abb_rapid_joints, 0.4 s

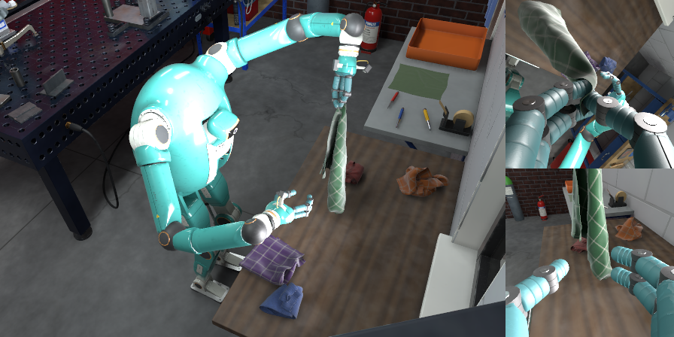R joints 34 39 1 93 106 -75 32, 507 -171 1035, 23 94 -25, 97 -23 4, 42, tips 0 -30 146, 12 29 147, -12 29 147. L joints 116 48 -71 59 -56 88 -11, 548 55 1256, 8 -50 -86, 55 -70 45, 0, tips 0 2 142, 12 -5 145, -12 -1 144. Torso joints 485. Base. Camera 805 -1054 2078, -33 63 -70, 90 42 -4
T_ROB_R: MoveAbsJ [33.8,39.5,1.1,93.1,106.3,-75.2,32.1], vmax, fine, tool0;
T_ROB_R: g_MoveTo 41.9;
T_ROB_R: Set_thumb [0.0,-30.0,146.0];
T_ROB_R: Set_index [11.5,29.0,147.0];
T_ROB_R: Set_middle [-11.5,29.0,146.8];
T_ROB_L: MoveAbsJ [115.7,47.7,-70.9,59.3,-55.8,88.3,-11.3], vmax, fine, tool0;
T_ROB_L: g_MoveTo 0.0;
T_ROB_L: Set_thumb [0.0,1.8,142.1];
T_ROB_L: Set_index [11.5,-5.1,145.4];
T_ROB_L: Set_middle [-11.5,-1.5,143.8];
Set_torso [484.7];
Set_base [0.0,0.0,0.0];

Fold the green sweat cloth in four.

T_ROB_R: MoveAbsJ [35.6,32.0,-2.0,84.9,109.1,-76.9,23.6], vmax, fine, tool0;
T_ROB_R: g_MoveTo 38.4;
T_ROB_R: Set_thumb [0.0,-28.4,146.0];
T_ROB_R: Set_index [11.5,26.6,147.0];
T_ROB_R: Set_middle [-11.5,26.7,146.8];
T_ROB_L: Set_thumb [0.0,-13.9,132.6];
T_ROB_L: Set_index [11.5,11.3,137.3];
T_ROB_L: Set_middle [-11.5,10.2,137.5];
